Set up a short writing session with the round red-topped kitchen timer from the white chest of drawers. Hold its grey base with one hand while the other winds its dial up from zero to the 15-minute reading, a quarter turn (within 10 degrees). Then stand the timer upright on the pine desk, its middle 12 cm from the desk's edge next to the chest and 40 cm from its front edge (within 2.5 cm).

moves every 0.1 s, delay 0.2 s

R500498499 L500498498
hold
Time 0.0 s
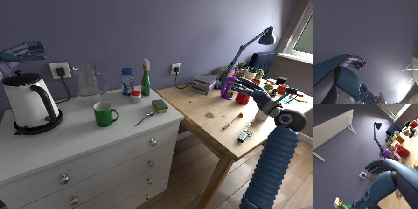C533 R595564404417485554554504584116t515473639i523611642m506611642r489611637e594675297 L394541395583484554555510417116t515527639i523389642m506389642r489389637e374638259

Rr500488501
R499498498r499450491
Ri501500500r500428464
Rr502442437
Rr502474447
hold
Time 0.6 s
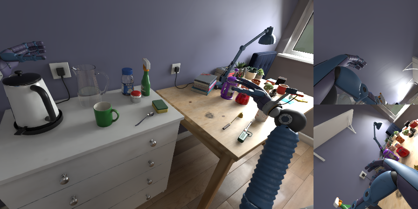C533 R595564404417485554554504584116t515473639i524611642m506611642r490536598e594675297 L394541395583484554555510417116t515527639i523389642m506389642r489389637e374638259

Rr501500493
hold
Li499500500m500502500
Li497500500m499521499r500512501
Li495500500m498554482r499550491
Li494500500m500566458r500572464
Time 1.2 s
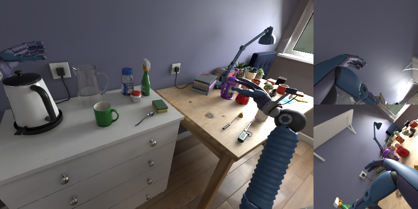C533 R595564404417485554554504584116t515473639i524611642m506611642r491531571e594675297 L394541395583484554555510417116t515527639i522389642m506391642r489389638e374638259

Li495500500m502547444r502558437
Lr502526447
Lr502505478
Lm500501495r501500493
Lt500499500i500501500
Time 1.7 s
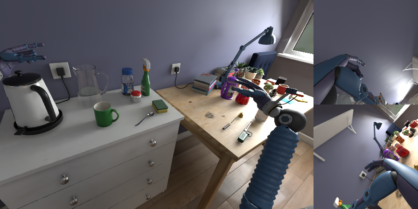C533 R595564404417485554554504584116t515473639i524611642m506611642r491531571e594675297 L394541395583484554555510417085t515527639i515389642m506465585r491469578e374638259

R492499500499501499500t500504501i500496500m500496500 L499498499t500496502i500504500
R479501502498503497500t500507502i500493500m500493500 Lt500493502i500507500r500500499
R464503504496504495500t500509502i500491500m500490500 Lt500491502i500509500
R454504505495505493500t500510502i500490500m500490500 Lt500490501i500510500
R449505506494506493500t500509503i500490500m500490500 Lt500491503i500510500
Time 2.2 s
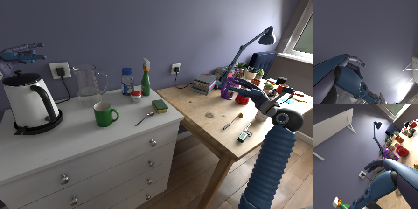C533 R589565405418489557557504582112t515478640i524605642m506605642r491531571e592676298 L394541395583484554555510417077t515522640i515395642m506466580r491469571e374637259

R446506507494507493500t500508501i500495500m500495500 Lt500490501i500505500
R445506507494507492500t500506500i499500500m501500500 Li500505500
R444505507493506492500t500506499i500499500m500499500r500500498 Lt500497500
R445506507493506492500t500498499i500498500m500498500r500500499 Lt500490504i501514500m500500497r500499497
R445506507493506492500t500501503 Lt500503500i500502500m501500500r500500499
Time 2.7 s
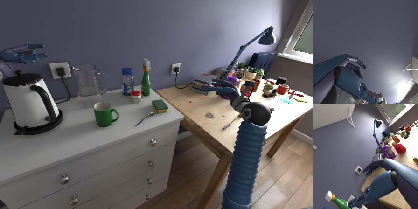C533 R565569410424504565565505576089t515491643i524595642m506595642r491531571e583676302 L394541396583484554555510417056t515507643i515406642m506466580r492469571e374637259

R445506508493507492500t500507503i500495500m500495499r500501497 Lt500501496m500500501r500500501
R444505508494507492500t500515504i500493500m500492499r500500496
R446505507494506492500t500496497i500501500m500501500r500500502e470494519
R449506507494505493500t500494497e472493519
R456505506494505494500t500493496r500500503e474493516
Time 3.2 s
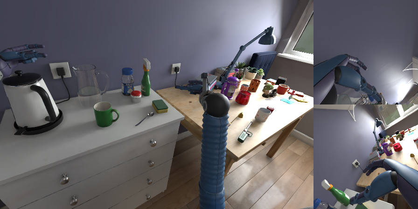C533 R534575415436524573576503565072t515501647i524588642m506588641r492532567e565674314 L394541395583484554555510417055t515508641i515410642m506466580r491468571e375637259

R465503504496504495500t500497498e478494512
R478500502498502497500e486495508
R490500500e494499503
Re498499501
R500497499500500500500
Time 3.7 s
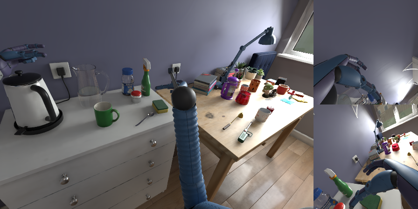C533 R517578418444535575580501560088t515490642i524593642m506593642r492532571e556671319 L394541395583484554555510417054t515507641i515410642m506466580r491468571e375637259

hold
hold
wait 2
L500497498
R501497498
L501497498
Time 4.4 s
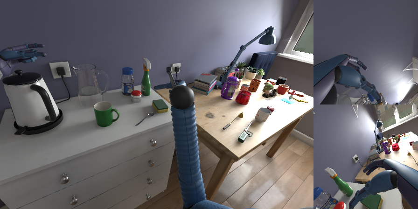C533 R516578418444535575580501560089t515489642i524593642m506593642r492532571e556671320 L394541395583484554555510417054t515507641i515410642m506466580r491468571e375637259

hold
hold
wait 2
L500499498
R500499499e502498493 Le502498497
Re503497490
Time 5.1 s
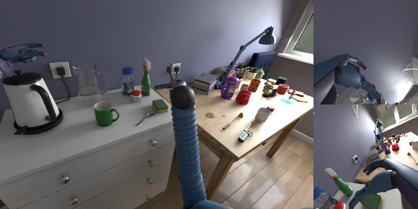C533 R516578418444535575580501560089t515489642i524593642m506593642r492532571e556671320 L395541395583484554555510417054t515507641i515410642m506466580r491468571e375637259

Re503495488 L500498498e504494495
Re503496486 Le504495494
Re503494485 Le504493494
Re504493484 L499499499e505492494
Re504492482 Le505491493
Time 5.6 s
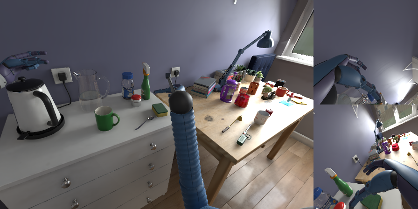C532 R515583420444535575580501560089t515489642i524593642m506593642r492532571e556674316 L393547397583484554555510417054t515507641i515410642m506466580r491468571e375640258

R500499498e505490481 Le506490492
Re505489479 Le506489491
Re505488478 Le507488491
R500500499e505486478 Le507487491
Re505486478 Le507487491
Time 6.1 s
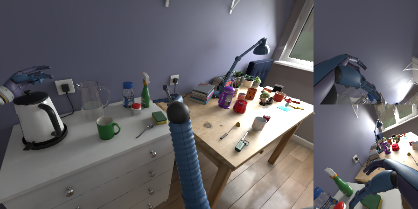C530 R512594423443535575580501560089t515489642i524593642m506593642r492532571e556679310 L391557400583484554556510418054t515507641i515410642m506466580r491468571e375645257

Re505485479 Le507487491
Re504485480 L500500499e507487492
Re504484481 Le507486493
Re503484481 Le508486493
Re503483481 Le508486493
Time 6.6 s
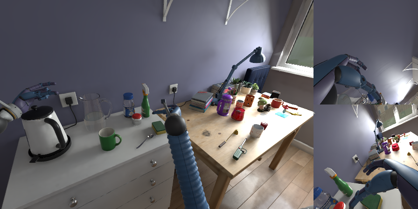C528 R510605426443535575580501560089t515489642i524593642m506593642r492532571e557683305 L389567403583484554556510418054t515507641i515410642m506466580r491468571e376650256

Re503483482 Le508486493
R500498499e504483482 Le508486494
Re503482483 Le509486495
Re503482483 L500498499e509486495
Re503482483 Le509486495
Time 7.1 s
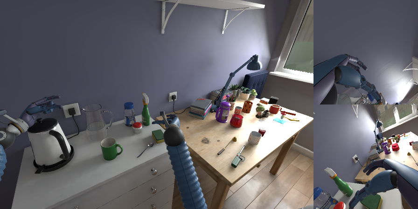C527 R508618429443535575580501560089t515489642i524593642m506593642r492532571e558686296 L387581406583484554556510418054t515507641i515410642m506466580r491468571e379654254

Re503482484 Le509486495
R500498498e502481485 Le509486496
Re502481485 L500498498e510486496
Re502481486 Le510485496
Re503480487 Le510485497
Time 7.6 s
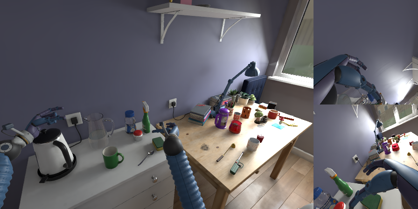C526 R507629431443535575580501560089t515489642i524593642m506593642r492532571e558688289 L385592407583484554556510418054t515507641i515410642m506466580r491468571e382658253

Re502483489 L501499499e509487498
Re500486491 Le507490499
Re499490494 Le505492500
R500498499e499492496 L500498499e504494500
Re500493497 Le504495501
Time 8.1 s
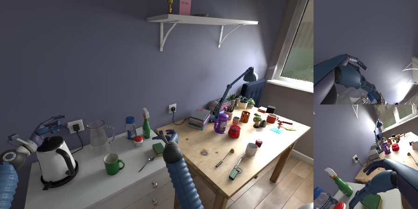C526 R507638431443535575580501560089t515489642i524593642m506593642r492532571e559689285 L385601408583484554556510418054t515507641i515410642m506466580r491468571e385662252

R500497499
hold
hold
hold
hold
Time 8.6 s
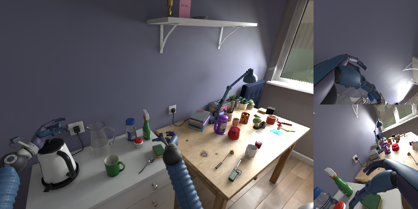C526 R507640432443535575580501560089t515489642i524593642m506593642r492532571e559689283 L385603408583484554556510418054t515507641i515410642m506466580r491468571e386662252

hold
R488499501498501498500e507495512
R475502504497502497500e515491527
R465507508496502495500e519488540
R460514510495502494500e507490540 L500499499
R458519512495503494500e485494530
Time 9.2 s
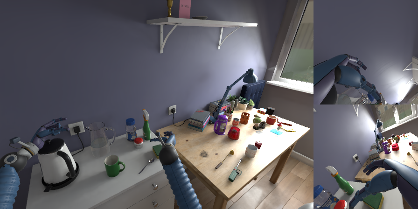C526 R500642433446539575581501559089t515489642i524593642m506593642r492532571e564687293 L385604408583484554556510418054t515507641i515410642m506466580r491468571e386663252

R460524512495503495500e479495524
R467529511496502496500e490494521
R476530511e497495516
R485528509499500499500e497498508
R492522506e496500502 L501497499
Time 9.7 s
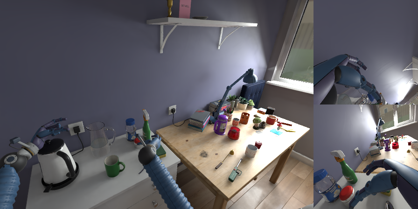C526 R481656439453549574584497555089t515489642i524593642m506593642r492532571e560684304 L385604408583484554556510418054t515507641i515410642m506466580r491468571e387662252

R497511503
hold
L500498498
R500498499
hold
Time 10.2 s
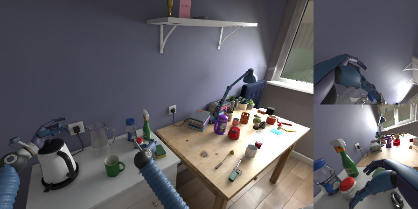C526 R478664442453550573584497555089t515489642i524593642m506593642r492532571e559684304 L385603408583484554556510418054t515507641i515410642m506466580r491468571e386662252

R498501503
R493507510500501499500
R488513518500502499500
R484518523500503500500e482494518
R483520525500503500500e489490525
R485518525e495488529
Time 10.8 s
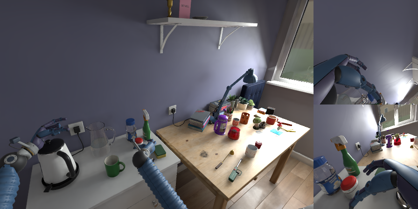C526 R475668447455550574584497554089t515489642i524593642m506593642r492532571e555683307 L385603408583484554556510418054t515507641i515410642m506466580r491468571e386662252

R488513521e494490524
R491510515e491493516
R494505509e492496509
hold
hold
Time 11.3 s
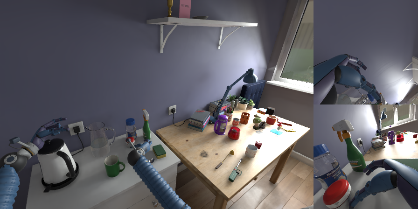C526 R467678459457550575586497551089t515489641i524593642m506593642r492532571e550679318 L385604408583484554556510418054t515507641i515410642m506466580r491468571e386662251

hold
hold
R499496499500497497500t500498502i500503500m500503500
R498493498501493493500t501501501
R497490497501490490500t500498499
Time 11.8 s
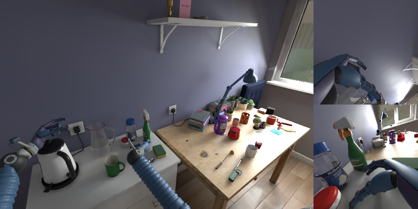C526 R467678459456551574585496553090t515489642i524594642m506594642r492532571e551678319 L385603408583484554556510418054t515507641i515410642m506466580r491468571e387662251

R496489495501488488500t500498498
R494488495501486487500t500500499
R493488495501486487500t500502500e524489518
R492488495501485487500t500498498
R492489494501485487500t500497498
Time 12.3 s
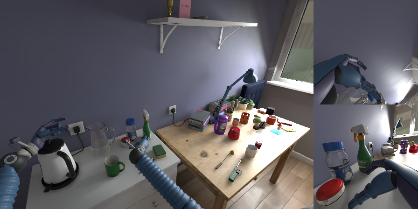C526 R464674458454559566571479568091t515490644i524596642m506596642r492532571e559676323 L385603408583484554556510418054t515507641i515410642m506466580r491468571e386662251

R491489493501486486500
R489488493501486486500
R489488493501485487500e518482522
R488489493501485487500e518481522
R488489492501486487500e515480523
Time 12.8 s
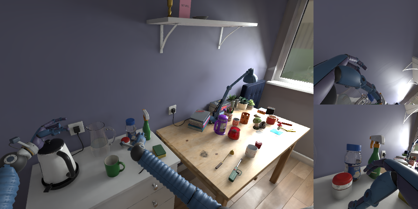C526 R459670454454570555541462583094t515487641i524596642m506596642r492532571e572667334 L385603408583484554556510418054t515507641i515410642m506466580r491468571e386662251

R487489492501486487500
R488490493501485487500
R488490494501485487500
R489491496501486487500
R489491499501486487500
